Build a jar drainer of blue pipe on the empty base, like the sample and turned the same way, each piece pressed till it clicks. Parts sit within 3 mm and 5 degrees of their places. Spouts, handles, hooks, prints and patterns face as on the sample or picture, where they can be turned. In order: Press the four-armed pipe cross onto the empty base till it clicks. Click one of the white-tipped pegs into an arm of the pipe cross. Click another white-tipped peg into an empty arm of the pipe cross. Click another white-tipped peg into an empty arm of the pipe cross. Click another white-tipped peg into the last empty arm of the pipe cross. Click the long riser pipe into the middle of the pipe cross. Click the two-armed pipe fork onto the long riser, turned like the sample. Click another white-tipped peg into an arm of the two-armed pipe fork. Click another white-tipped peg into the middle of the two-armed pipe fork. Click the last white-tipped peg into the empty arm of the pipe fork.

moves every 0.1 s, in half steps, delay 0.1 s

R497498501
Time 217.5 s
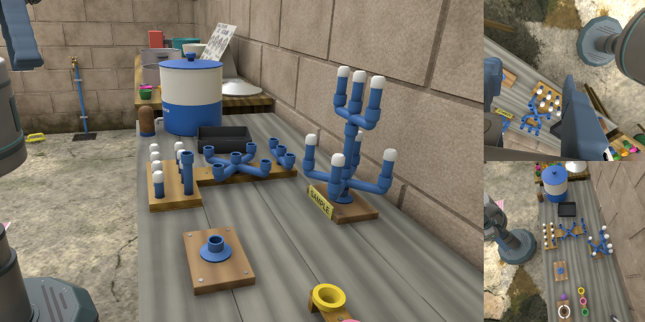C523 R407526402499600500439500579090e352393437

R506502507499500497500
R519508512498500495460
R540520524495500490460
R563532537491500484460
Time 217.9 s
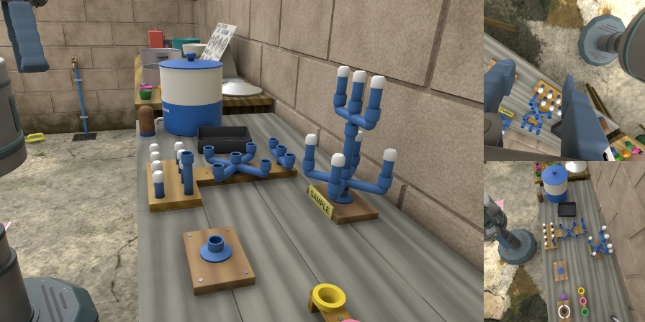C523 R410528404502600499439502579064e353393437

R580540548491502479500
R588542554492504476500
R593544554495504474500
R594546556498504473500
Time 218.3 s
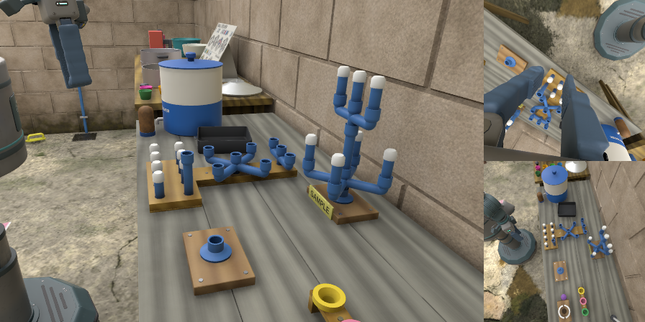C523 R429538415517598492442516580036e365397440

R594546556500506472500
R594544556502506473500
R596544557504508474500
R596544557504508474500
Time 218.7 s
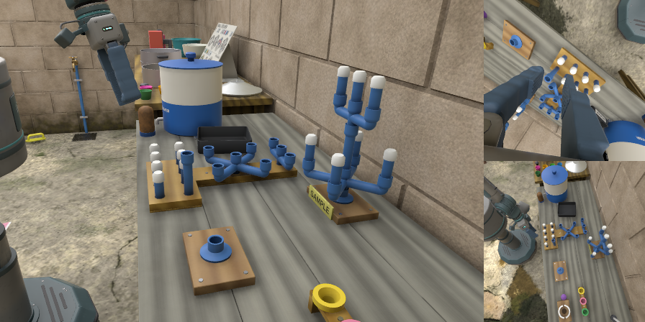C523 R446546424531595492448524582036e376403442

R595544559506510472500
R596544563510510474500
R597544566517510474500
R594546562523508475500
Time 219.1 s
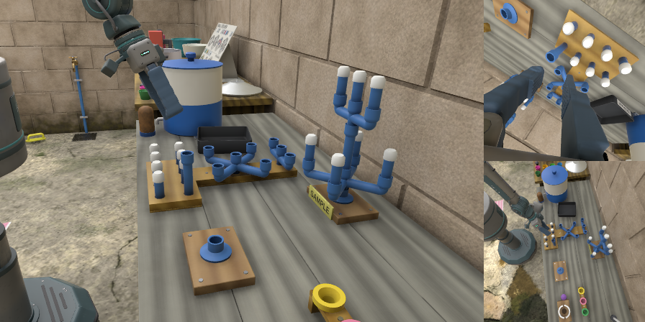C523 R468558437548588495460527588036e393416446

R590546561530508477500
R589546558536508480500
R584548554536508486500
R577548551534508490500
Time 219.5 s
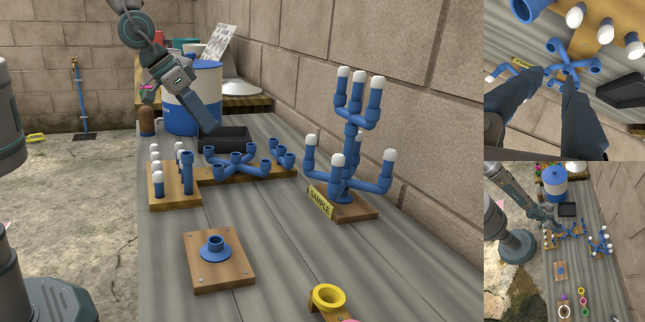C523 R485566448558581508468514594036e403427447

R559540540526506493500
R539530526517504496500
R520516510
hold
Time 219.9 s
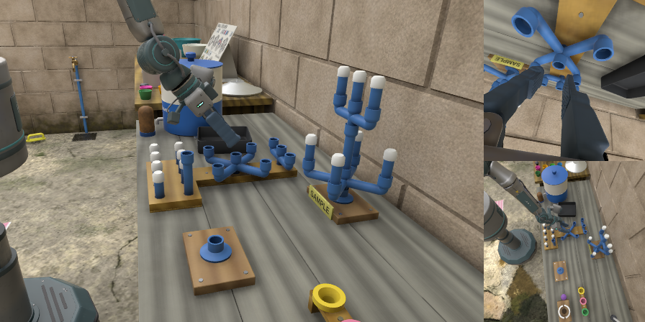C523 R496575455561577518472500596036e412441448

R500498500501500498500
hold
hold
hold
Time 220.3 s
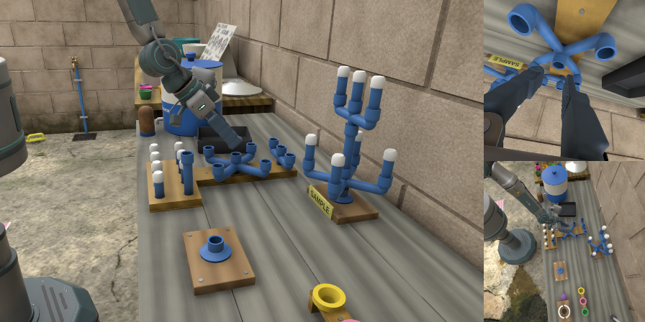C523 R497575455561577518472500596036e412441447

R496496500
R494494500
hold
hold
hold
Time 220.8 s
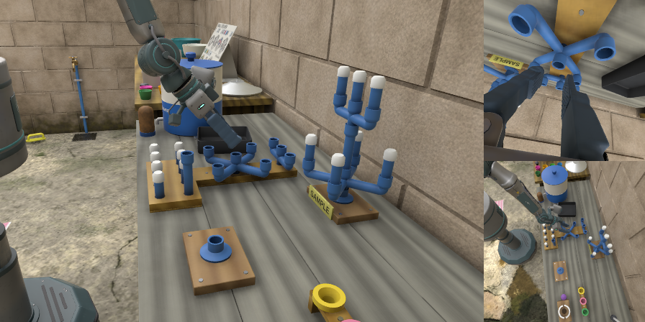C523 R496575455561577518472500596036e412441447

R502508501
R506518502
R508528501
R511530500
R508532501
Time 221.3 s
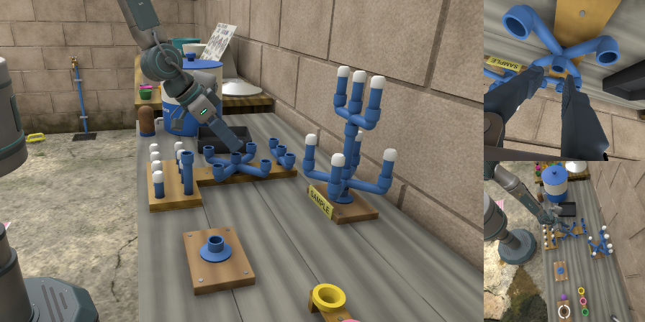C523 R498579455561577518472500596036e413444447

R508530501
R506524500
R504516500
hold
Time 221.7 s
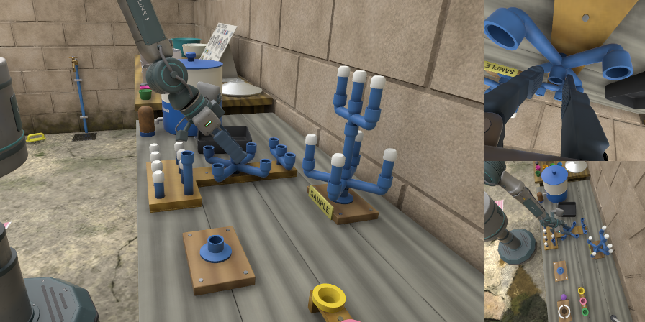C523 R500586455561577518471500596036e416451447

hold
hold
R498498499500500500464
hold
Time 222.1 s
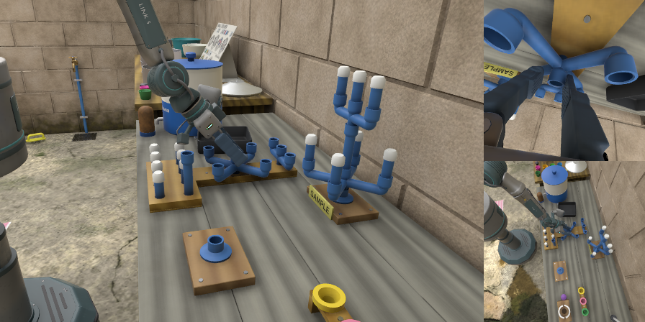C523 R500587455561577518471500596033e417452447

hold
hold
R496494500
R496480500
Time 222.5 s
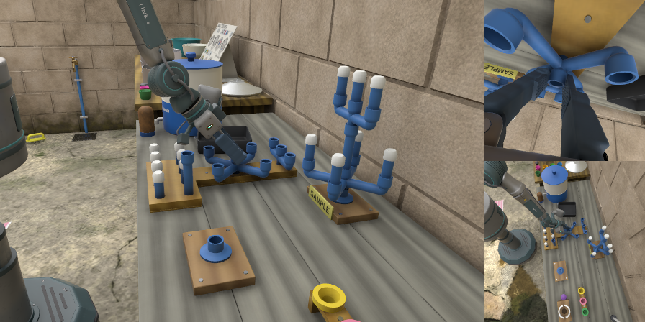C523 R500587455561577518471500596027e417452447

R498464499
R497444497
R497434492
R496432483
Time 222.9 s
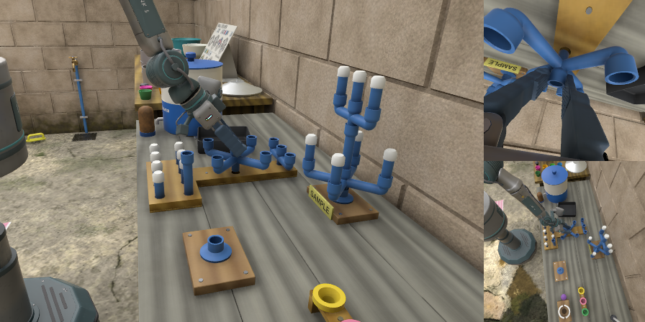C523 R500579455561577518472500596027e415447447

R494438472
R494446459
R494450450
R492456439
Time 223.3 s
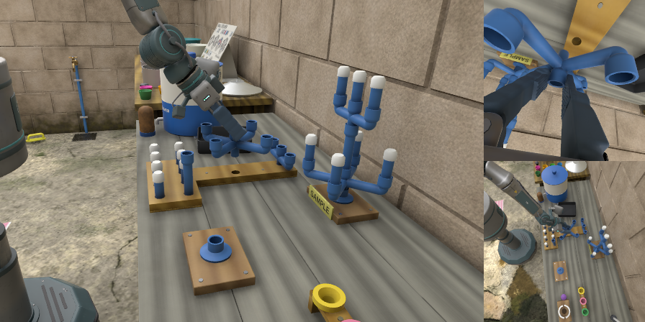C523 R500568448561577518471500596027e410438444

R492462428
R490468417
R489472408
R488478399
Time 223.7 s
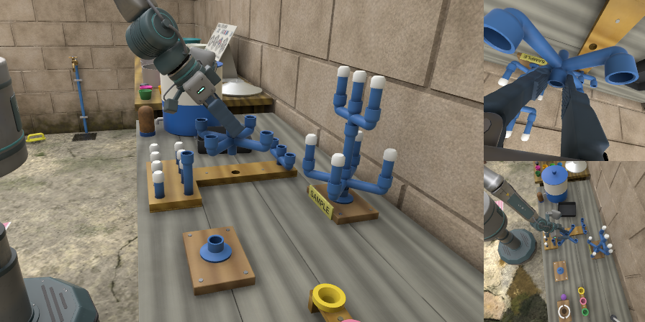C523 R498561433561577519471500596027e406434436

R490484393
R489490391
R488492388
R487496390498502499500
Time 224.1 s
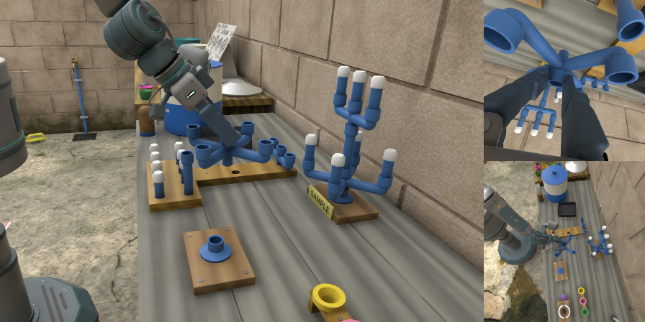C523 R497559411561577519471500596027e402434424

R488502392
R489510401
R490514410
R491522424
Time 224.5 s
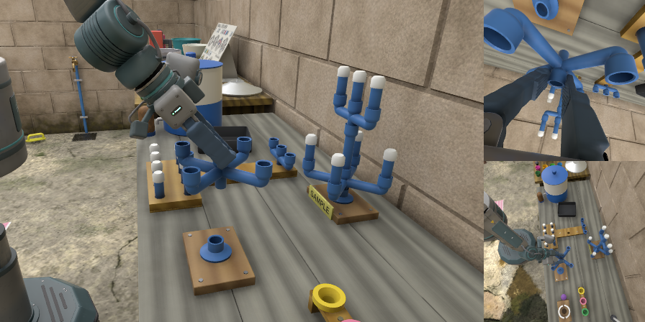C523 R495561388561577518472500596027e399441409

R492526437
R493534452
R494538466
R494538478
